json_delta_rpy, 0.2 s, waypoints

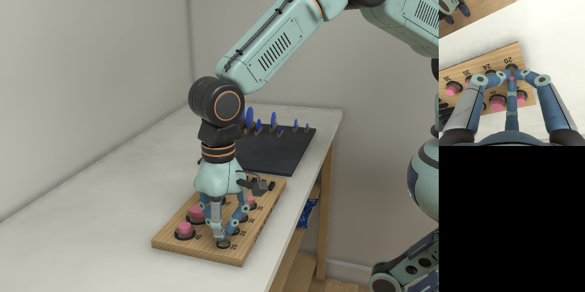R 391 465 55, -1 0 -100, 76 65 -1, 6, tips 0 -11 146, 9 6 146, -10 6 146. Base. Camera 122 1093 504, 36 -85 -38, -93 -38 -4

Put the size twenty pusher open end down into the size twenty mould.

{"arm": {"position": {"x": 0.0, "y": -0.1, "z": -7.4}, "grip": 0.00, "thumb": {"thumb_x": 0.0, "thumb_y": 2.8, "thumb_z": -1.3}, "index": {"index_x": -3.6, "index_y": -1.6, "index_z": -1.9}, "middle": {"middle_x": 3.5, "middle_y": -2.7, "middle_z": -2.2}}}
